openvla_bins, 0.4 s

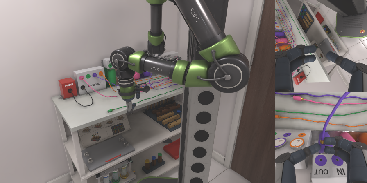R 155 -276 1651, -11 83 54, -75 29 -59, 5, tips 0 -10 127, 12 13 131, -12 13 132. L -11 45 852, 22 45 86, -16 89 -43, 21, tips 0 20 130, 12 -18 131, -12 -18 131. Base. Camera 591, -4 -92 -40

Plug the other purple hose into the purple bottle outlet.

128 128 128 128 128 128 0 128 128 128 128 128 128 128 128 128 128 128 128 128 128 128 43 128 128 128 128 128 128 128 128 128 128 128 128
